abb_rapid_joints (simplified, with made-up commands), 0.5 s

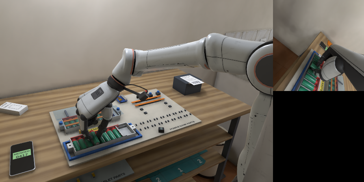R joints -31 0 110 22 68 -115, 417 361 871, 15 4 -99, -27 96 0, 2, tips 22 51 176, 23 84 178, 9 64 89, -14 61 79, -31 59 72. Torso joints 294. Base. Camera -213 385 1360, 86 -23 -45, -24 -97 4
MoveAbsJ [-31.1,0.0,110.3,22.0,67.5,-114.6], v10, fine, tool0;
g_MoveTo 1.9;
Set_thumb [22.0,51.0,176.4];
Set_index [22.8,84.1,178.3];
Set_middle [9.2,64.3,89.1];
Set_ring [-14.3,60.8,79.4];
Set_little [-31.3,59.5,72.3];
Set_torso [294.4];
Set_base [0.0,0.0,0.0];

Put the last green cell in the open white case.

MoveAbsJ [-31.1,-0.3,110.8,22.5,67.1,-114.9], v10, fine, tool0;
g_MoveTo 5.0;
Set_thumb [22.3,48.5,176.4];
Set_index [22.9,85.7,178.2];
Set_middle [9.2,64.3,89.0];
Set_ring [-14.5,61.2,78.9];
Set_little [-30.6,59.2,72.9];
Set_base [0.1,0.2,0.0];
